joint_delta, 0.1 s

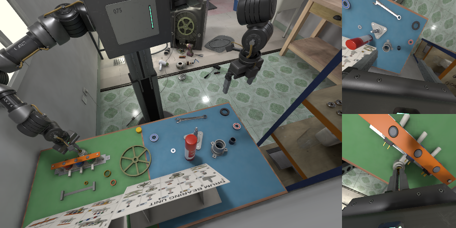R joints 72 70 -116 98 -48 -11 -107, 363 -519 73, 0 0 -100, 67 -74 0, 5. L joints 117 31 -121 93 -73 22 149, 565 287 384, 0 0 -100, 0 100 0, 110. Torso joints 940. Base. Camera 904 -126 852, -56 18 -81, 39 92 -6

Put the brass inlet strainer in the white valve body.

R497498500497503500499495 B500500500
